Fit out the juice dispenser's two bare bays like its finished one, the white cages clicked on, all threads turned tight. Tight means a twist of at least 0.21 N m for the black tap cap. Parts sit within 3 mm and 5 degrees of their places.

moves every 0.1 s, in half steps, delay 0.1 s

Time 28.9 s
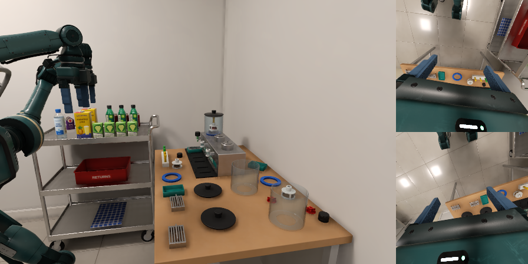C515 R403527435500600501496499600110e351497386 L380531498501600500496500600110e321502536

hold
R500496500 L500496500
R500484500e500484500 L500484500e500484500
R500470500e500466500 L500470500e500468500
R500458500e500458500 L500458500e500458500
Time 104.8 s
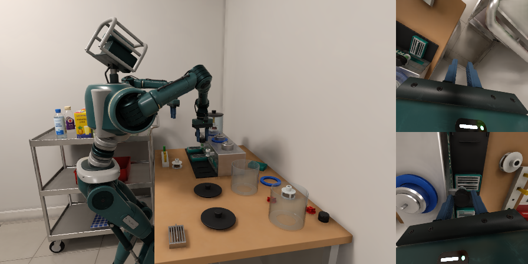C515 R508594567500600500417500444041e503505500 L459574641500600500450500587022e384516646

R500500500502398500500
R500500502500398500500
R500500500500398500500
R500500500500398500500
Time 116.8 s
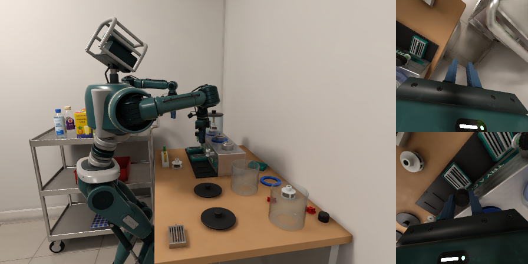C515 R508595567500600501541500591032e511523494 L459574641500600500450500587022e384516646

R500500500500528500500
R500500500500518500500
hold
hold
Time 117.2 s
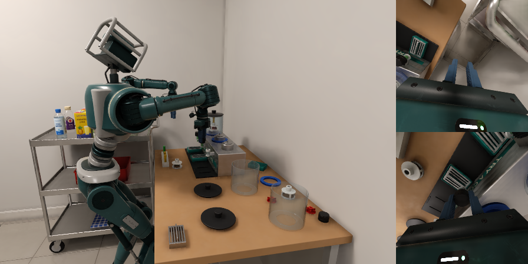C515 R508595567500600501551500586032e511523494 L459574641500600500450500587022e384516646

R500500500500502500519
hold
R500500500500502500500
hold
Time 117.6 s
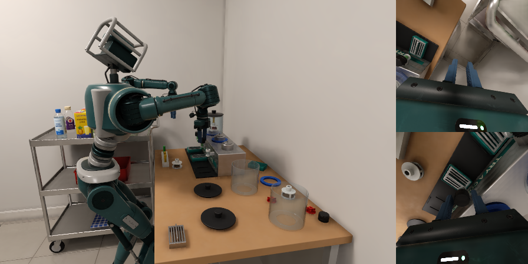C515 R508595567500600501552500585051e511523494 L459574641500600500450500587022e384516646

hold
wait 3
R500478500
R500456498
R506438487
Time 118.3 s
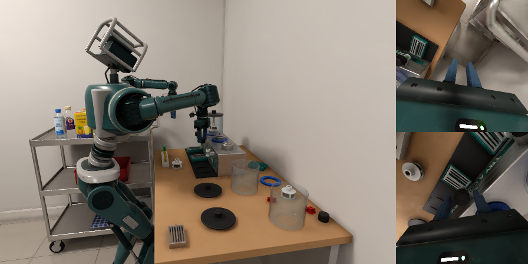C515 R508590567500600501552499585051e511520493 L459574641500600500450500587022e384516646

R517430474e500462468
R534440448e504464447
R547456426
R554472413
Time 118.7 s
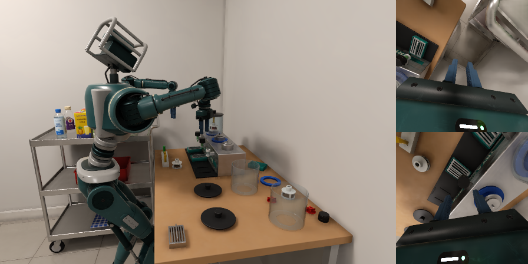C515 R513578558500600501552499585051e512513481 L459574641500600500450500587022e384516646

R558482410
R559488408
R557492408498498500500
R557496408
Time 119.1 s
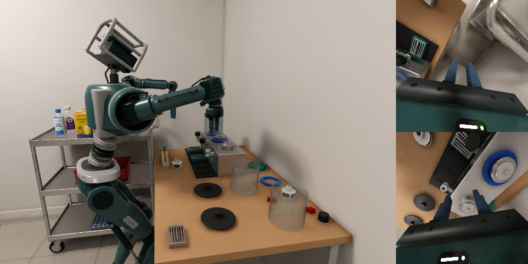C515 R526574538500600501552499585051e512515462 L459574641500600500450500587022e384516646

R558500410e489508429
R559504408e486506433
R559506408
R558510410
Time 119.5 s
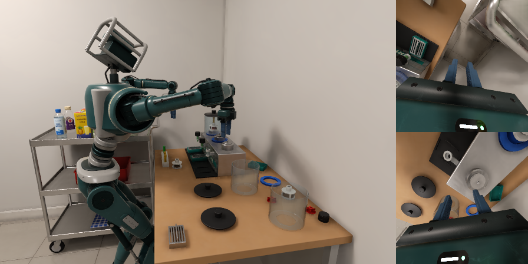C515 R538574517500600501552500586051e509517447 L459574641500600500450500587022e384516646

R558514410
R558518410
R558522410
R556526411
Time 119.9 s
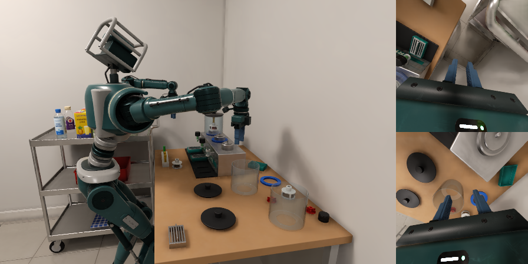C515 R551578497500600500552500586051e506522436 L459574641500600500450500587022e384516646

R556528413e489512475
R556530413498498498500e492508483
R556534415
R552544417500500500500
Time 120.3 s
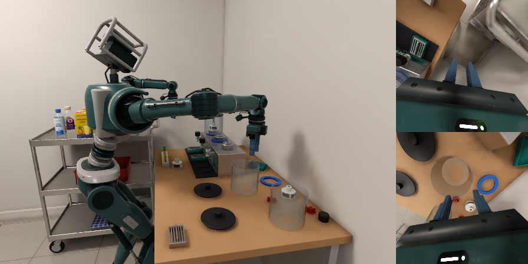C515 R563584478500600500551500586051e504525432 L459574641500600500450500587022e384517646

R549556424
R543570436
R534582450
R522588467
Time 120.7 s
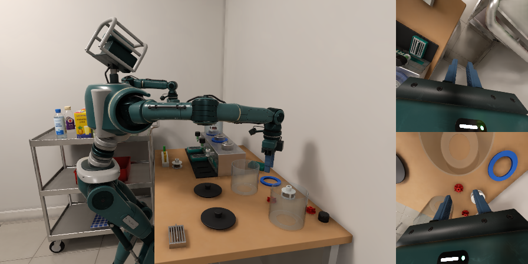C515 R573598462499600500551500586051e506532434 L459574641500600500450500587022e384516646

R512586482
R503566496
R500542500
R500520500
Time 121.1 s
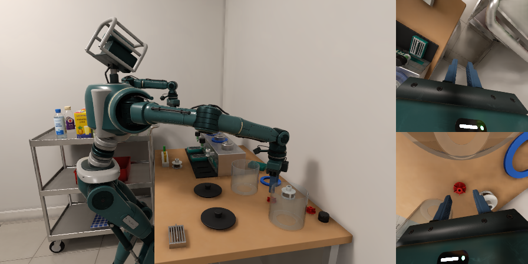C515 R576615458500600500551500586051e507538437 L459574641500600500450500587022e384516646

hold
hold
hold
hold
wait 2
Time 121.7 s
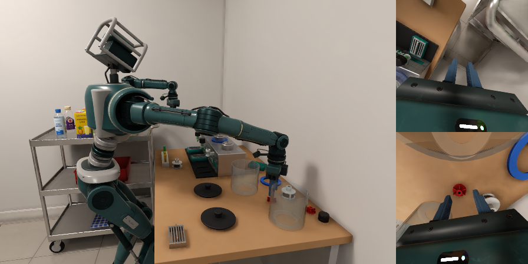C515 R576616458500600500551500586051e508538437 L459574641500600500450500587022e384516646

R495516495
R493532491
R495534493
R498528496
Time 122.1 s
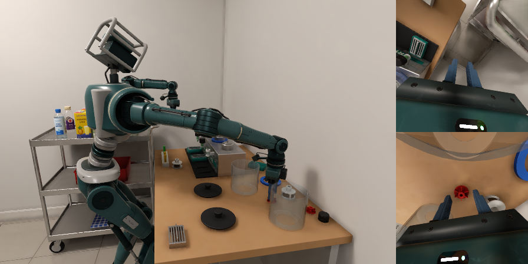C515 R575622456500600500551500586051e507540437 L459574641500600500450500587022e384516646

R500516500
hold
R500500500
R500500500500498500475
hold
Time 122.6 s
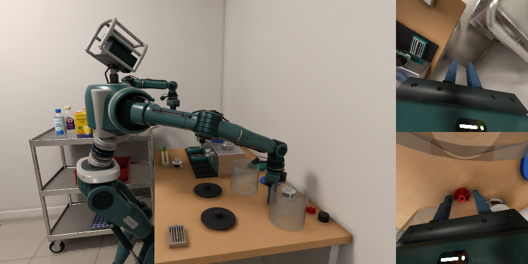C515 R575623456500600500551500586051e507541438 L459574641500600500450500587022e384516646

R500500500500500500500
hold
hold
hold
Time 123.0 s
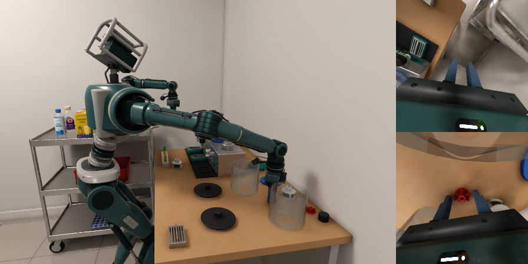C515 R575623456500600500550500586044e507541438 L459574641500600500450500587022e384516646

hold
hold
hold
hold
R500480500
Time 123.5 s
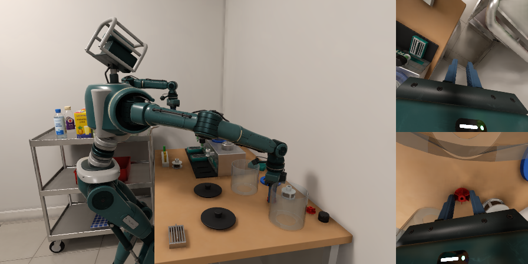C515 R575623456500600500550500586036e507541438 L459574641500600500450500587022e384516646

R500456500e495470489
R498430504500494500500e494462485
R495410511500486500500
R492402519500482500500
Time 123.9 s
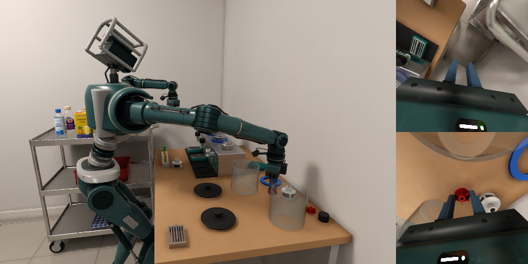C515 R574609457500600500546500589036e506534434 L459574641500600500450500587022e384516646

R490402531500478502500
R483412546498476502500
R477422563500476500500
R471442578500476500500
